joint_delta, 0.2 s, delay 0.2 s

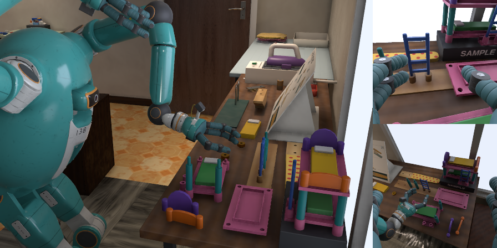R joints 65 114 18 130 -75 73 -36, 404 -237 485, 83 24 -50, 24 -97 -8, 126, tips 0 -75 146, 12 74 147, -12 74 147. L joints 140 13 -139 106 -164 71 66, 600 -66 120, 93 -28 -25, -29 -96 -3, 65, tips 0 42 145, 12 -40 146, -12 -40 146. Torso joints 411. Base. Camera 611 -1115 599, -12 92 -37, 99 13 -1

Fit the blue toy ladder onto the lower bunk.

R501502501498502500499500 L403451485389516602509501t500500500i500500500m500500500 T499 B500500500
